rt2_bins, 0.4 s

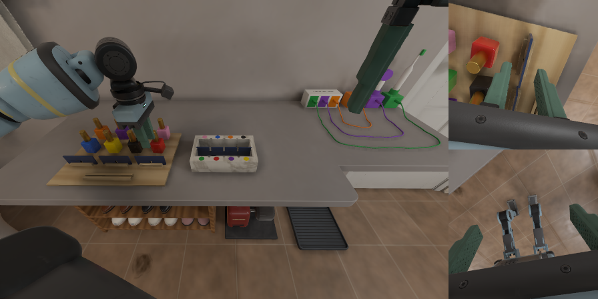R 422 -100 328, 0 0 -100, 0 -100 0, 110. L 491 369 105, 1 -1 -100, -93 -36 0, 30. Base. Camera 220 31 405, 69 27 -67, 36 -93 0

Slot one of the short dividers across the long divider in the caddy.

0 128 128 128 128 128 128 0 116 151 113 128 127 130 185 128 128 128
